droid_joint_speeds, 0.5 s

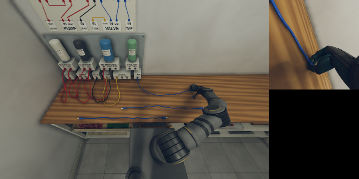R joints 67 79 40 55 16 19 -103, 563 -415 834, 28 -32 -90, 95 24 21, 9, tips 11 28 104, 20 50 106, 5 50 105. Torso joints 573. Base. Head 0 52. Camera 14 158 1538, 62 0 -79, 0 -100 0

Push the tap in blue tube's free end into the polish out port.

[0.01, -0.10, -0.01, 0.10, 0.00, -0.01, 0.04, 1.00, 0.000, 0.000, 0.000, -0.001, -0.003, -0.001, 0.000, 0.000, 0.000, 0.000, 0.000, 0.000, 0.000, 0.00, 0.00]
